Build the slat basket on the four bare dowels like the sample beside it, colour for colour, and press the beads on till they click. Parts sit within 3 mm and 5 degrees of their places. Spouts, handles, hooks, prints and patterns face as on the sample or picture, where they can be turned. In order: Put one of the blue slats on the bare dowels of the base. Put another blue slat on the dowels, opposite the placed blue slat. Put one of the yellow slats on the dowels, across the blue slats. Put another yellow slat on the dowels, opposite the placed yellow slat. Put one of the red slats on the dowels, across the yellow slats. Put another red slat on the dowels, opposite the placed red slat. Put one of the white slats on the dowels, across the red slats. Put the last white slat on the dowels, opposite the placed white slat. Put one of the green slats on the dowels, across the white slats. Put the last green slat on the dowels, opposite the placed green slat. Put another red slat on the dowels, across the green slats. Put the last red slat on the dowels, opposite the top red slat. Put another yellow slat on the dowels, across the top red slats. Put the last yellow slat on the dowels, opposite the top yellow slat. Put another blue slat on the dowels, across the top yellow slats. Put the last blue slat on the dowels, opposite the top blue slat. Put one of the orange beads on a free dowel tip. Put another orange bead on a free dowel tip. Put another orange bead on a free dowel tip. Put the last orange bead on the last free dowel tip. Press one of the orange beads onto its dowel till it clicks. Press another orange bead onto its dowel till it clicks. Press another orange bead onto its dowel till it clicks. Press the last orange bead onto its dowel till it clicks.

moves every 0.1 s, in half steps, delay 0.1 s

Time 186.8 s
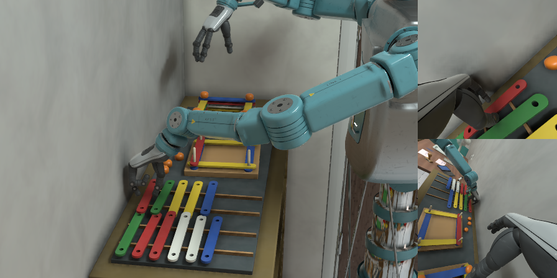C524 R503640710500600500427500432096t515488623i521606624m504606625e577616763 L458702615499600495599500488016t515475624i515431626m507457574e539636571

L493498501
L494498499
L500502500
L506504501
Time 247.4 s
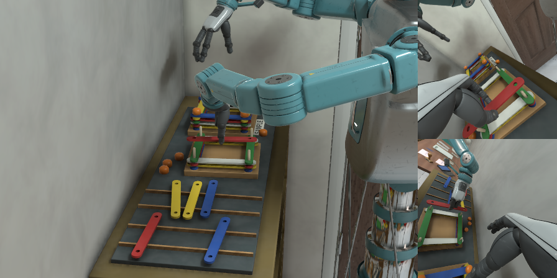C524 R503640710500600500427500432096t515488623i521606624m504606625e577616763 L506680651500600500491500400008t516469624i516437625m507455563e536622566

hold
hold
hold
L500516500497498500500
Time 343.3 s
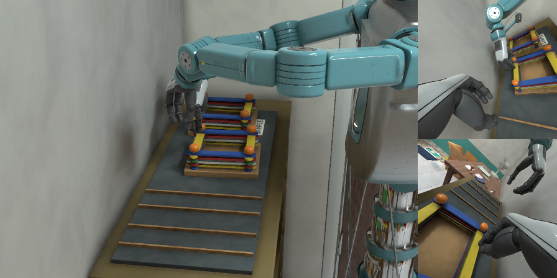C524 R489682666500600500473500404000t514541625i524550626m507551625e554633721 L481656620501600500554500416036t515479624i524428626m506428625e542601547

R494500435501482502500
R496502457501488502500
R498504478
R499506493
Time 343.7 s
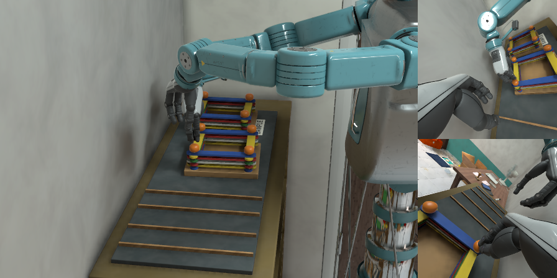C524 R488682654500600501484501401000t514541625i523548625m507550625e551631710 L481656620501600500554500416036t515479624i524428626m506428625e542601547

R500508500
R498510501
R500514500
R500522500t501505498i500501500
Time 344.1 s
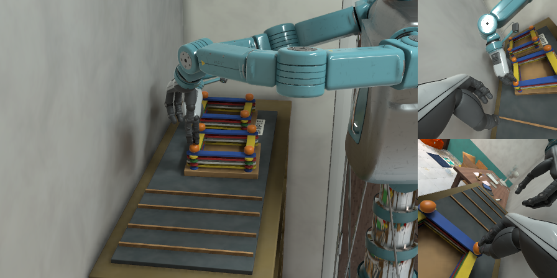C524 R488684653500600500484500401000t514541625i523548625m507550624e551632709 L482656620501600500554500416036t515479624i524428626m506428625e542601547

R501526502t501508498i500501500m500498500
R501530504t502510497i500497499
R501532504
R501528504500500497500t502510497
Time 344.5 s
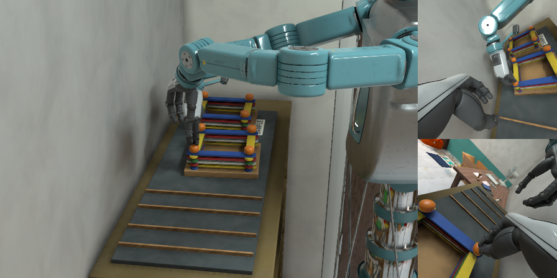C524 R488684653499600500484499401000t514539625i523546624m507548624e551632709 L482655620501600500554500416036t515479624i524428626m506428625e542601547

R501508504e499496506
R501488504
R501486504
R503488500t501504499i499503501m499500500
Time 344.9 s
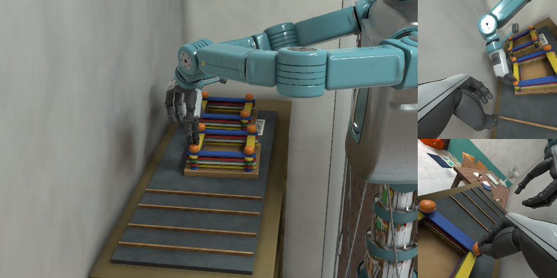C524 R487683653500600500484500401000t514541625i524546624m507550625e551630710 L481656620501600500554500416036t515479624i524428626m506428625e542601547

hold
Rt501504499i499502500
Rt501508498i499498499m500497499
hold
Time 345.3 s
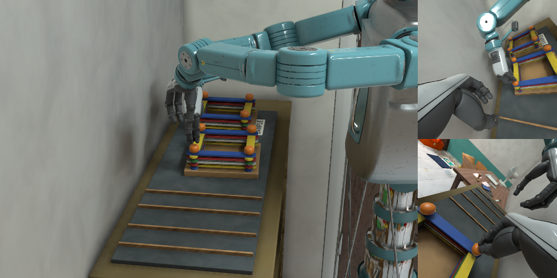C524 R488682653500600500484500401000t514541625i523549625m506550625e551630710 L481656620501600500554500416036t515479624i524428626m506428625e542600547

hold
R498500501t501503499i501502500m500500499
hold
R500500500t501502499i501503501
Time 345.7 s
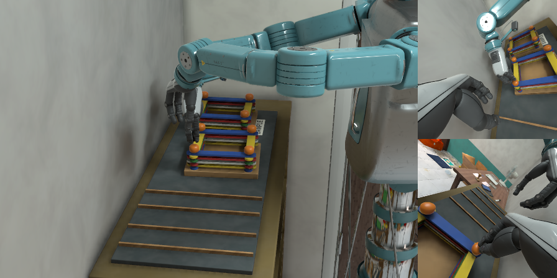C524 R488682653500600500484500401000t514541625i523547625m506551625e551630710 L481656620501600500554500416036t515479624i524428626m506428625e542600547

Rt501503499m500499500
Rt501504499i500502500
Ri500501500
R513500500500496500500
R532500498500492500500
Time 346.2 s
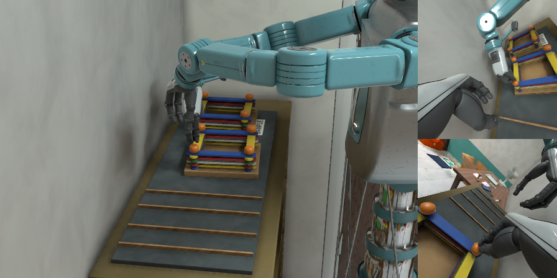C524 R488682653500600500484500401000t514541625i523548625m506551626e551631711 L481656620501600500554500416036t515479624i524428626m507428625e542600547

R556502496500486500500t501503499
R576502493500478500500i501502500
R588502491500476500500
R592502490500476500500
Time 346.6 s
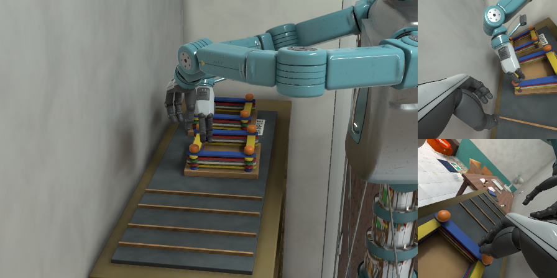C524 R501682652500600500497500400000t514541625i523548625m506551626e555636721 L481656620501600500554500416036t515479624i524428626m507428625e542600547

R591502491500476500500e516512539
R585500491502476499500i501503500
R571500492500480497500
R550502495499486498500
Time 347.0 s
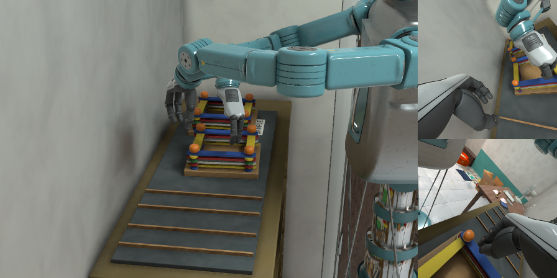C524 R520682650499600500514501401000t514541625i524548625m506550625e558638728 L481656620501600500554500416036t515479624i524428626m506428625e542600547

R529504497499492498500
R510506500
R502508499
R499508498
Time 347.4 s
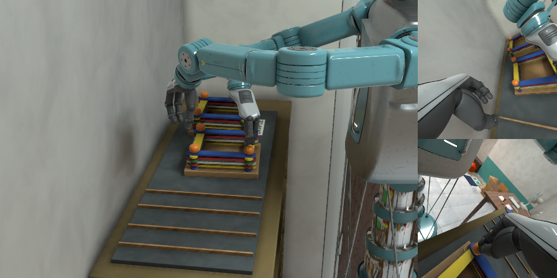C524 R525683649500600500519500402000t514541625i524548625m506550625e559639729 L481656620501600500554500416036t515479624i524428626m506428625e542600547

R500512500
R500520500
R500526503t501505498i500502500
R500530503t501509497i500497499m500499500
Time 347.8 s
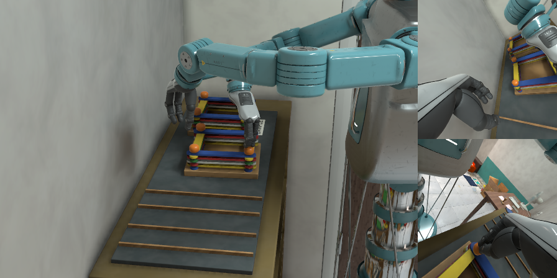C524 R525684649500600499519499402000t514539625i523547624m506548624e560640729 L482656620501600500554500416036t515479624i524428626m506428625e542600547

R498532504
Rt502510497i499497499
R499516506
R499494506
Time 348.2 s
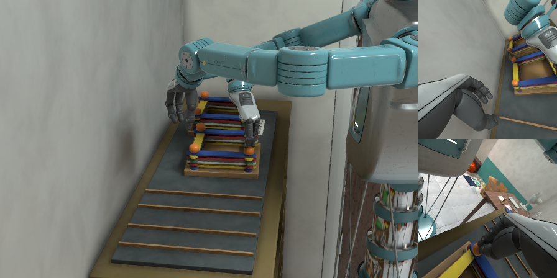C524 R525684648500600499519499402000t514539625i524547625m506548624e560640729 L482656620501600500554500416036t515479624i524428626m507428625e542601547

R498486504
Rt501506499i500502500m500499500
R500494500
R500498500i499501500
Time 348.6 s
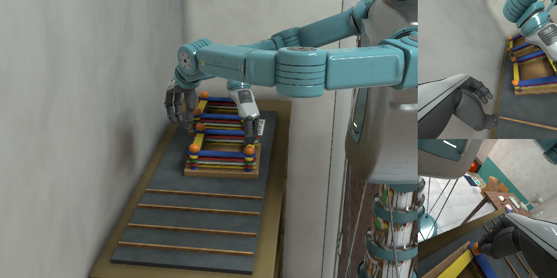C524 R525682649500600500519500402000t514541625i524548625m506550625e559639729 L482656620501600500554500416036t515479624i524428626m506428625e542600547

Rt501505498i500501500m500499499
hold
Rt501506498
Rt502508498i500500499m500498499
Rt501504499i500502500m500499500
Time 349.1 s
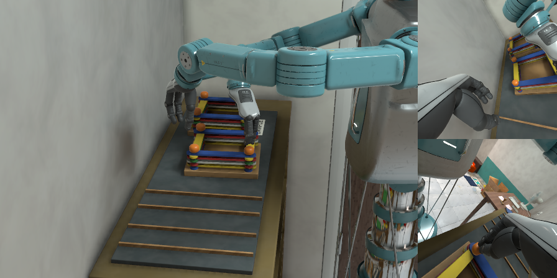C524 R525682649500600500519500402000t514541625i523547625m507550625e559639729 L481656620501600500554500416036t515479624i524428626m506428625e542600547

hold
R500486500t501499500i502507502m500503501
R501466502t501488500i503516502m500510500
R510448515t501482500i502525501m500521501
R522436534500498500500t500479499i500524499m500522500
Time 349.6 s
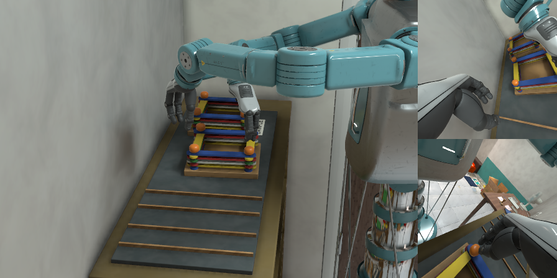C524 R526676650500600500519500402013t515532625i525560627m507560626e559637731 L481656620501600500554500416036t515479624i524428626m506428625e542600547

R535434549500496500500i499515499m500517500e513466554
R539436558i499508499
R539442558t500496500
R537448552500498500500
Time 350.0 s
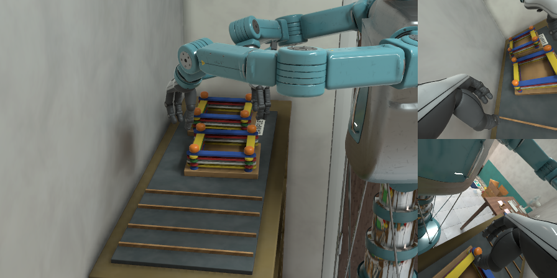C524 R534662662499600499520500402043t515518624i524576625m507576626e563630743 L482656620501600500554500416036t515479624i524428626m506428625e542600547

R530462540
R519476526500498497500
R508486514500498497500
hold
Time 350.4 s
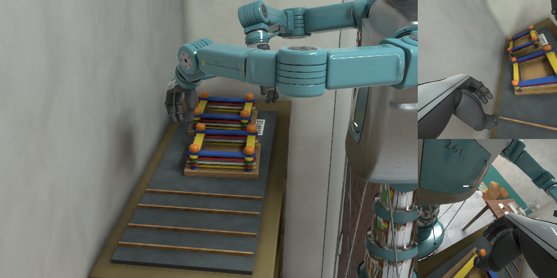C524 R538656668500600499522499402045t515516624i524577625m507577626e566628748 L482656620501600500554500416036t515479624i524428626m506428625e542600547

hold
hold
hold
hold
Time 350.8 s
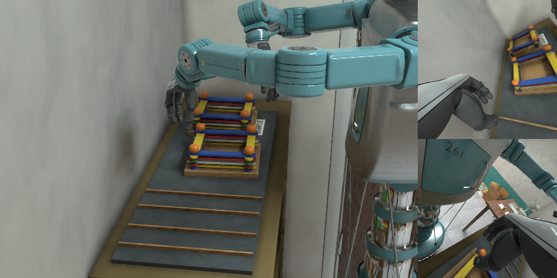C524 R538656668500600499522499402045t515516624i524577625m507577626e566628748 L481656620501600500554500416036t515479624i524428626m506428625e542600547

hold
hold
hold
hold
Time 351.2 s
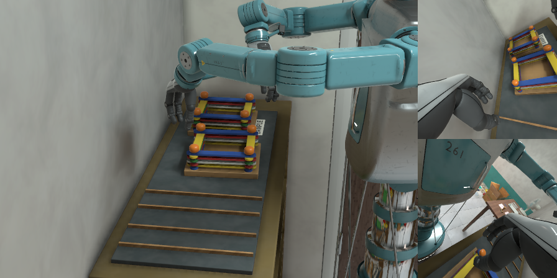C524 R538656668500600500522500402045t514516624i524577625m507577626e566628748 L481656620501600500554500416036t515479624i524428626m506428625e542600547

hold
hold
hold
hold
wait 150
done
